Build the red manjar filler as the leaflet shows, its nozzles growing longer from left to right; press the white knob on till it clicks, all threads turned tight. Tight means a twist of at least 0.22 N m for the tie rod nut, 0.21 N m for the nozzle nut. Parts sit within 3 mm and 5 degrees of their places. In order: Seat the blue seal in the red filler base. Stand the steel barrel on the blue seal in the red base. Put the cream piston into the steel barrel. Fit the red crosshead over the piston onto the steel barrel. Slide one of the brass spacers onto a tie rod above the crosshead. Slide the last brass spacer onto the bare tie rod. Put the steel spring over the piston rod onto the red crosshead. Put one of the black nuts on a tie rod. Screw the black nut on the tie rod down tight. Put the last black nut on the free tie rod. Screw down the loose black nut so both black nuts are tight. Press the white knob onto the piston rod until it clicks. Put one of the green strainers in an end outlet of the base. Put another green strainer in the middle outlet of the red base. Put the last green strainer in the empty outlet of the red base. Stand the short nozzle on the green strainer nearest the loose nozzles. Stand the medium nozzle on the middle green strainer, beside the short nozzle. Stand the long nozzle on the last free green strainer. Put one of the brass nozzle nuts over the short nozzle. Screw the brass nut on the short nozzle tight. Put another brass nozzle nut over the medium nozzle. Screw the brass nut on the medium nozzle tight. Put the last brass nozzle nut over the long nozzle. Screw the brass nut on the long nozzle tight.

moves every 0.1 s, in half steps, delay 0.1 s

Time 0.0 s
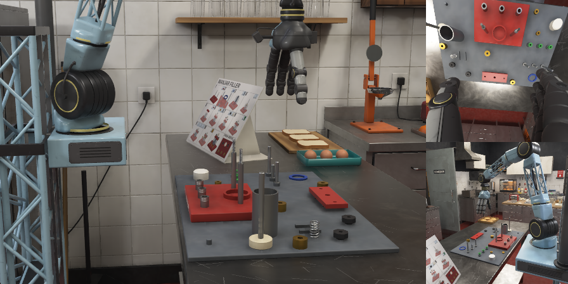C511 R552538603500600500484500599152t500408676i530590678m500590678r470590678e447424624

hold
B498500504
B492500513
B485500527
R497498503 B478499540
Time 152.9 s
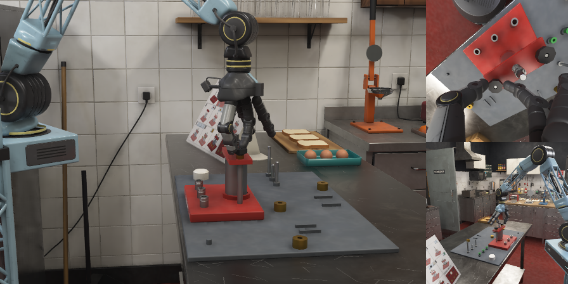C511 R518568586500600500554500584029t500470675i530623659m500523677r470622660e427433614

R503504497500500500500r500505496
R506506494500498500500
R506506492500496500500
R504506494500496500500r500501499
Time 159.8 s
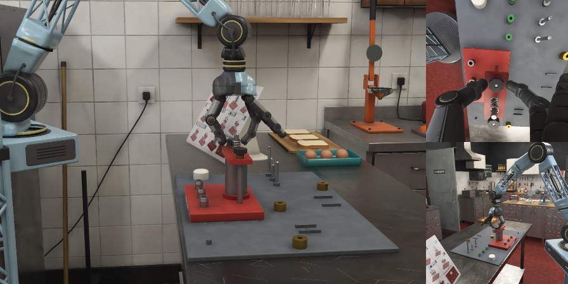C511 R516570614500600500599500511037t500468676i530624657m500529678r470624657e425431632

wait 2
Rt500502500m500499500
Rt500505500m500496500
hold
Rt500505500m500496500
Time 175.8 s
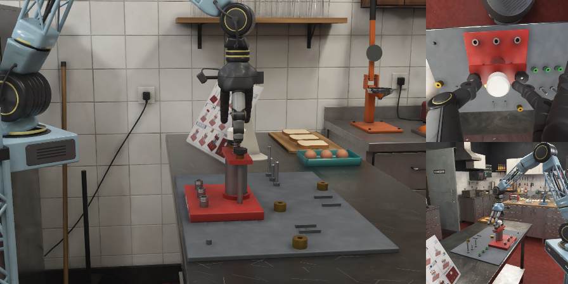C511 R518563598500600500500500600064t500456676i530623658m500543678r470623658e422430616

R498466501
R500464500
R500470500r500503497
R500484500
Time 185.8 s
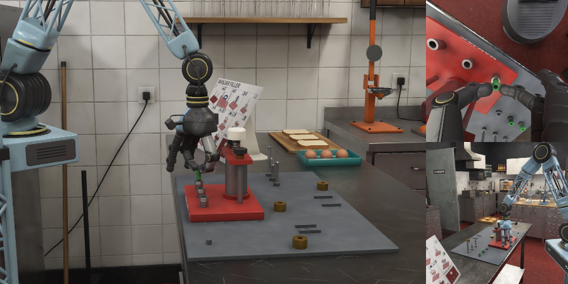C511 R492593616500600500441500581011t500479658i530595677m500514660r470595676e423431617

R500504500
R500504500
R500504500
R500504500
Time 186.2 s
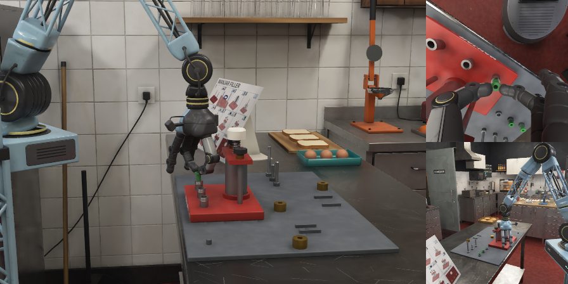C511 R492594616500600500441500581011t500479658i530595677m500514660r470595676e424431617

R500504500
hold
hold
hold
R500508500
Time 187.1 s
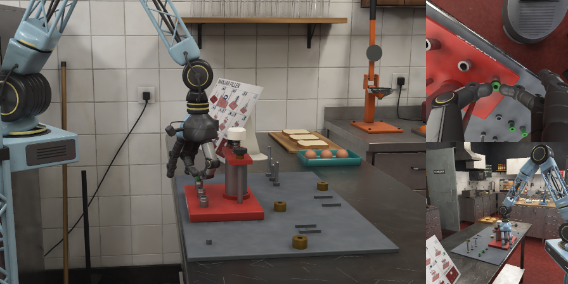C511 R492598616500600500441500581011t500479658i530595677m500514660r470595676e427433616

hold
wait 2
Rm500493496
Rt500502499m500496498
Rt500499500m500500501
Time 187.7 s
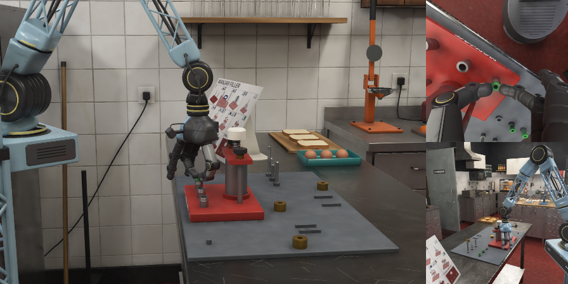C511 R492599616500600500441500581011t500479658i530595677m500514660r470595676e428433616

Rm500501500
hold
Rt500498500i500507496m500504500r500507497
Rt500495500i500517491m500507500r500517491
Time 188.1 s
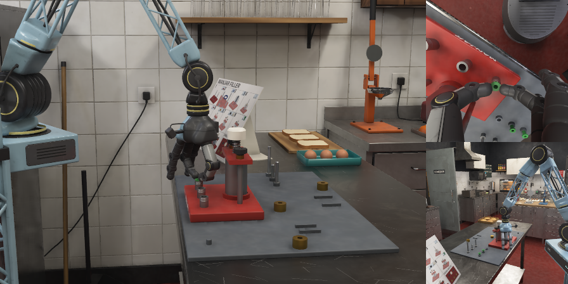C511 R492599616500600500441500581013t500479658i530595677m500515660r470595676e428433616

Rt500493500i500519489m500509500r500519489
Rt500495500i500518488r500516489
Rt500498500i500512491r500513490
Ri500511491r500511491
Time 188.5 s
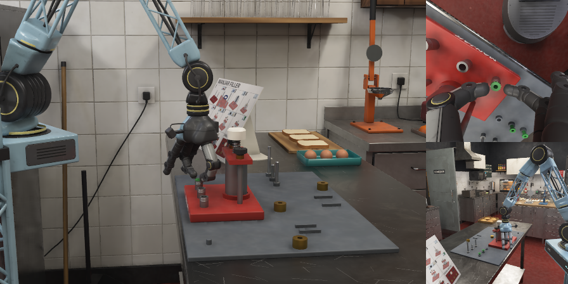C511 R492599616500600500441500581027t500473658i530615665m500523661r470615665e428433616

hold
hold
Ri500502498
R500498500r500501499
R500490500i500501499
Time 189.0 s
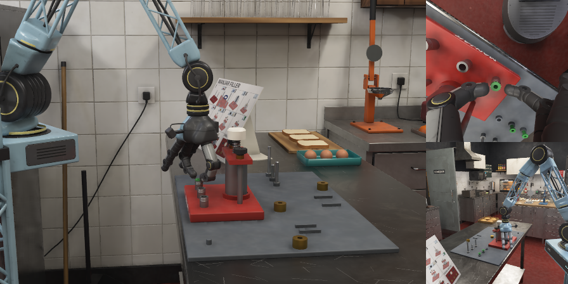C511 R492599616500600500441500581028t500473658i530624658m500524661r470624658e428433616

R500478500
R500456500
R500430500
R501408502
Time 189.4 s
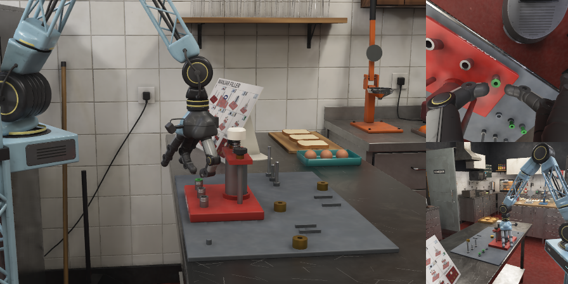C511 R492594616500600500441500581028t500473658i530624657m500524661r470624657e424431617

R501396504
R513404519
R527420541
R544454565
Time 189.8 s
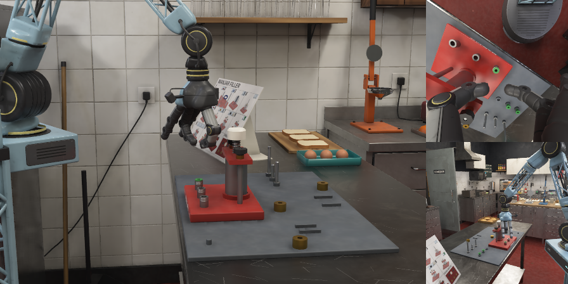C511 R493574617500600500441500581028t500473658i530624657m500524661r470624657e409425620

R553494581
R557524586
R560536587500498500500
R557538586
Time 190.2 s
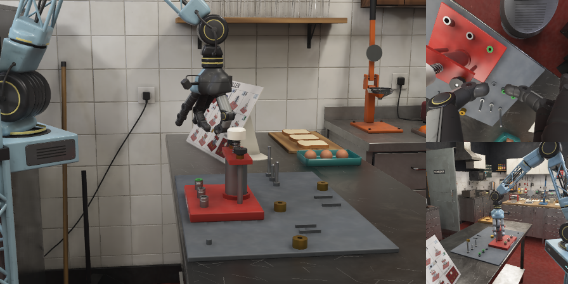C511 R503570633499600500441500581028t500473658i530624657m500524661r470624657e415427624

R555540585
R550550576
R543564563501498497500
R530576545
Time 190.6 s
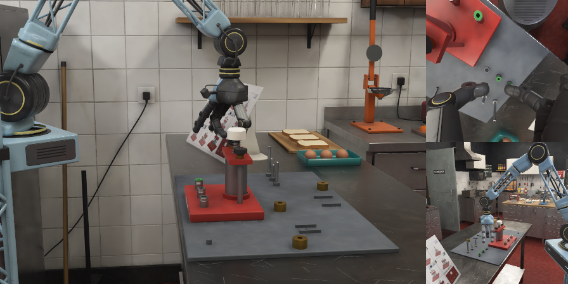C511 R515579650499600499440500580028t500473658i530624657m500524661r470624657e431434629

R517580524
R505570509
R500550500
R497526499
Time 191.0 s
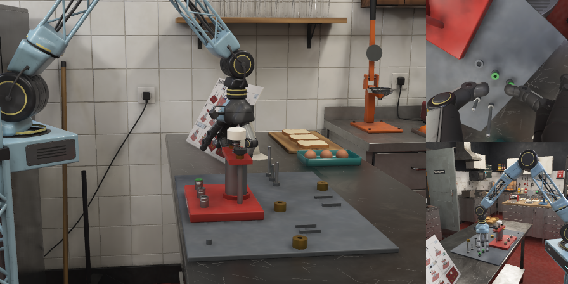C511 R520595657500600499440500580028t500473658i530624657m500524661r470624657e443442632

hold
R500500500
hold
hold
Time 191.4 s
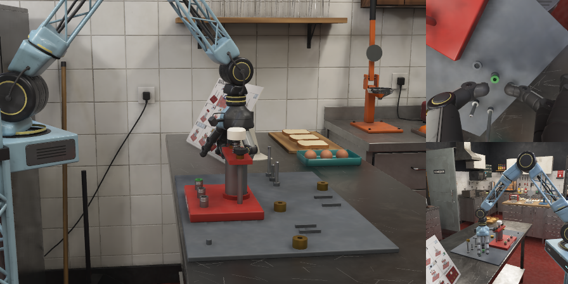C511 R520598657500600500440500580028t500473658i530624657m500524661r470624657e445444632

hold
R502508499
R504520499
R504532499
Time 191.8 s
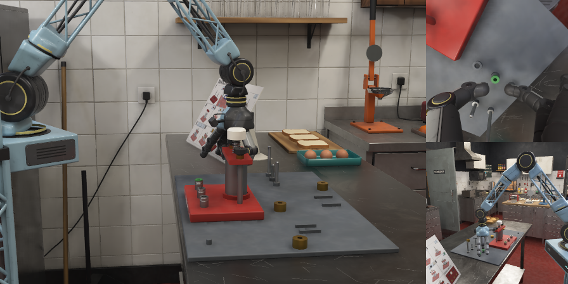C511 R520599656500600500440500580028t500473658i530624657m500524661r470624657e445444632

R501538497
R499530498
R500518500
R500508500
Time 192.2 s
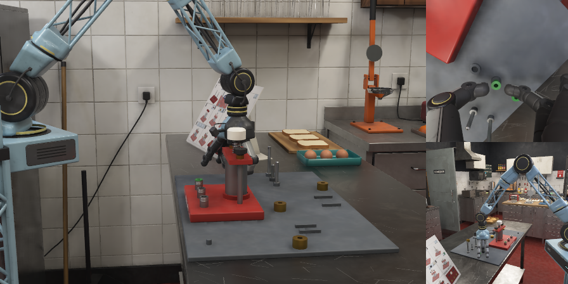C511 R520606656500600500440500580028t500473658i530624657m500524661r470624657e450447633

R500502500
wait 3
Rt500502500m500498500
Rt500505500m500494500
hold
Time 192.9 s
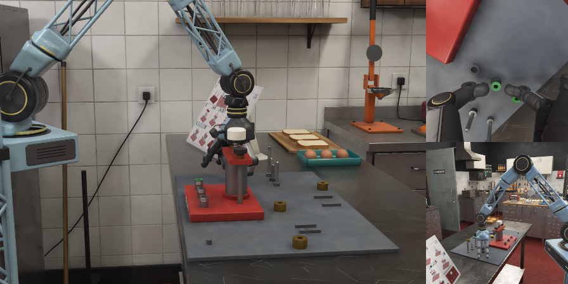C511 R520606656500600500440500580027t500473658i530624657m500524661r470624657e450448633

Rt500504500m500494500
Rt500503500m500494500
Rt500503500m500494500
Rt500504499m500494499
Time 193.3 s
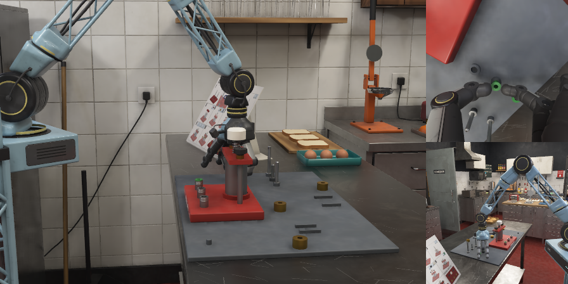C511 R520606656500600500440500580016t500478658i530624657m500517661r470624657e450448633

Rt500504499m500494499
Rt500500499m500498499
Rt500502498i500497503m500495497r500497503
Rt500504497i500493506m500492495r500493506
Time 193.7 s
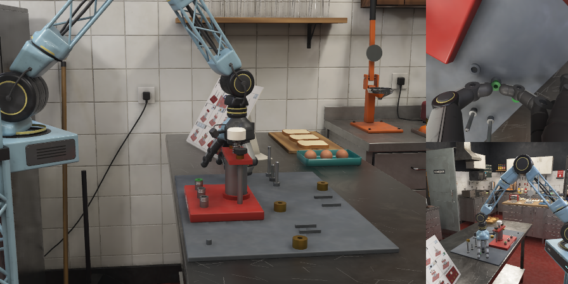C511 R520606656500600500440500580011t500479659i530624657m500514661r470624657e450448633

Rm500493496r500493506
R500498500t500505497i500492506m500492496r500492506
R500488500i500492506r500492506
R500474500i500492506r500492506
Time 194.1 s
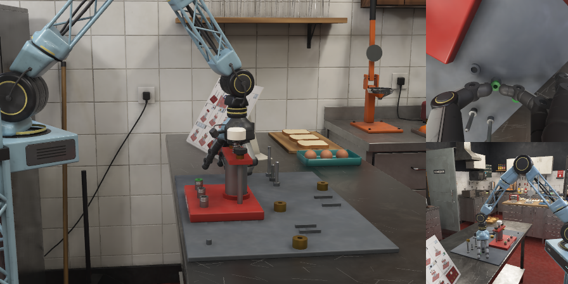C511 R520606656500600500440500580011t500479658i530618663m500514660r470617663e450448633

R498450501i500492505r500492505
R497430499i500492505r500492505
R495410493i500492505r500492505
R492402482i500492505r500492505
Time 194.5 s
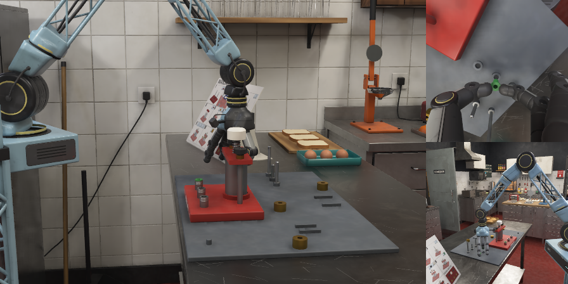C511 R520597656501600500440500580011t500479658i530608669m500514660r470608670e444443632

R485406463i500492505r500492504
R477418445
R469434428
R462450416501502502500i500499500r500496502
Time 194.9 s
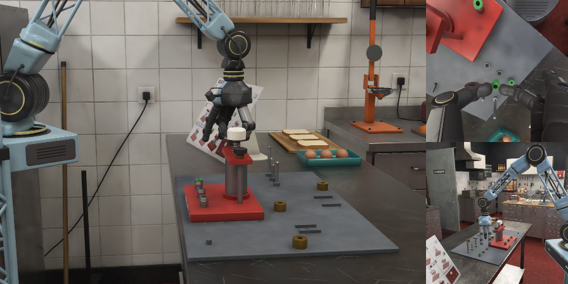C511 R517577649501600500440501580011t500479658i530599675m500514660r470598675e430434628

R460460410
R462464407
R460464408i500498500r500499500
R460464408
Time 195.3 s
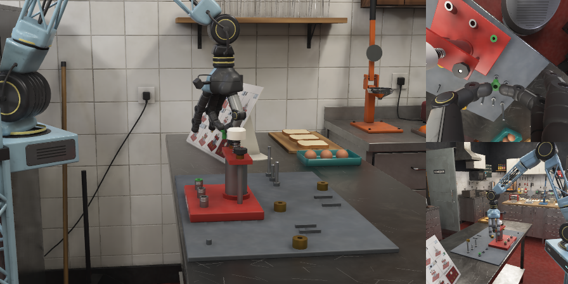C511 R509568630501600501440500580011t500479658i530598675m500514660r470595676e417428622

R460464408i500497501
R462470407498502501500
R460490410
R466514419
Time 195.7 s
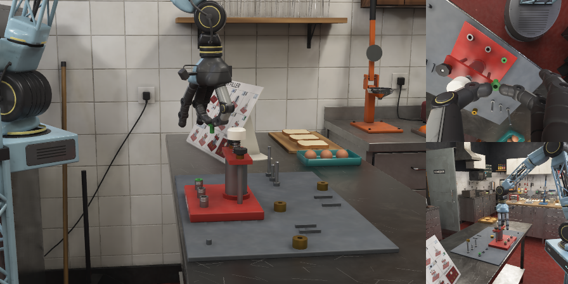C511 R500560611501600500441500581011t500479658i530595676m500514660r470594676e406424619

R475546441
R486574465
R495588485
R499588496
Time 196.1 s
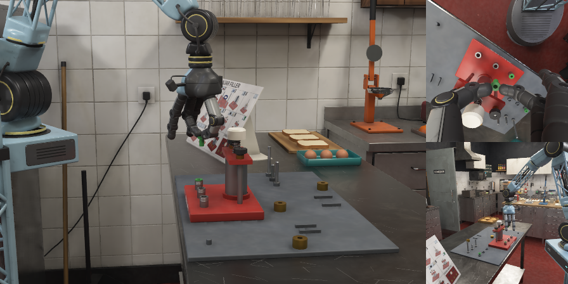C511 R494569598500600500441500581011t500479658i530594676m500514660r470594676e407425615

R500584500
R500578500
R500560500
R500538500
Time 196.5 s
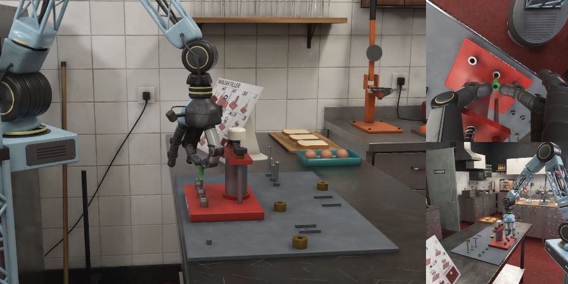C511 R494587597500600500441500581011t500479658i530594676m500514660r470594676e420430610

R499516503
hold
hold
hold
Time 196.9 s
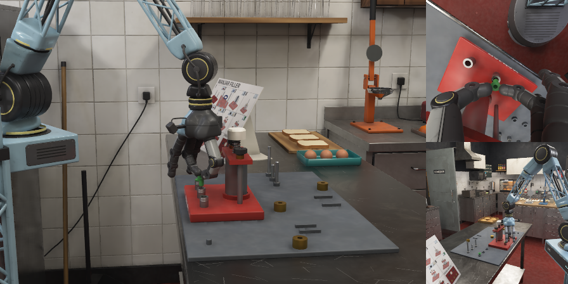C511 R494592597500600500441500581011t500479658i530594676m500514660r470594676e423432609

hold
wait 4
R500504500
R500506500
R500506500
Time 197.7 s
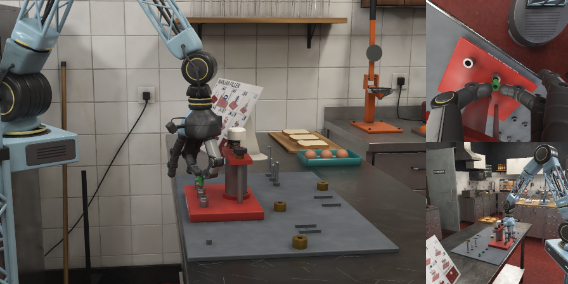C511 R494592597500600500441500581011t500479658i530594676m500514660r470594676e423432609

R500506500
hold
R500504500
R498504501
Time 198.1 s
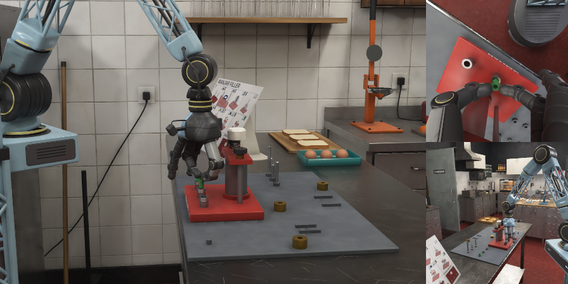C511 R494594597500600500441500581011t500479658i530594676m500514660r470594676e424433609

R498504501
R500504500
R500504500
hold
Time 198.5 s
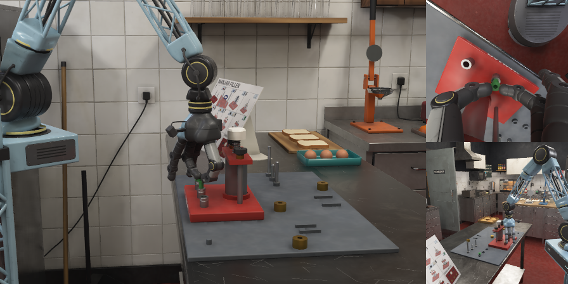C511 R494594597500600500441500581011t500479658i530594676m500514660r470594676e425433609

hold
R500500500
hold
R500502500
R500508500
R498514501
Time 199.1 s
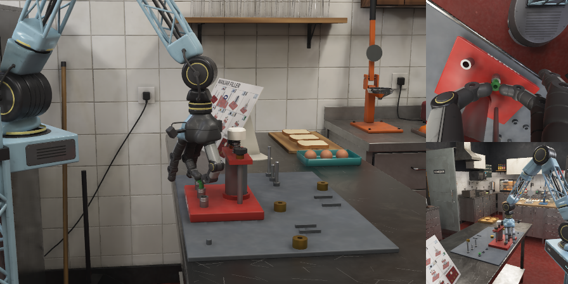C511 R494595597500600500441500581011t500479658i530594676m500514660r470594676e425433609

R498518501
R500516500
R500510500
hold
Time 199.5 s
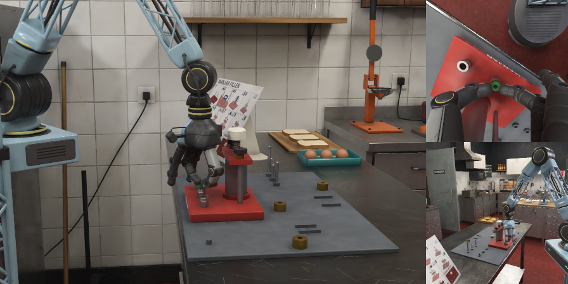C511 R494598597500600500441500581011t500479658i530594676m500514660r470594676e428435608

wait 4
Rt500504498m500494497
Rt500501499m500498499
Rt500499500m500501500
hold
